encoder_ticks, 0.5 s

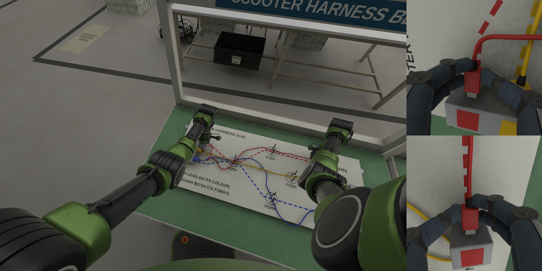R joints 43 33 51 -17 -111 -30, 468 -615 56, 14 -8 -99, 96 -24 15, 12, tips 0 -22 144, 12 5 145, -12 9 146. L joints -27 38 44 2 -108 5, 596 -44 58, 21 -8 -97, -90 38 -23, 11, tips 0 14 144, 12 -11 146, -12 -17 146. Torso joints 816. Base. Camera 105 -7 901, 54 -3 -84, -5 -100 0
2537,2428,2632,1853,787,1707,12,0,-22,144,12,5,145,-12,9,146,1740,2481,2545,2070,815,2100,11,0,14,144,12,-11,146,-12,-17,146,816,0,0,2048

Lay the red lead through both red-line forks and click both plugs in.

2556,2449,2596,1845,808,1693,0,0,-2,136,12,-7,139,-12,-7,139,1759,2474,2558,2059,809,2082,0,0,-5,135,12,5,139,-12,0,139,816,0,0,2048
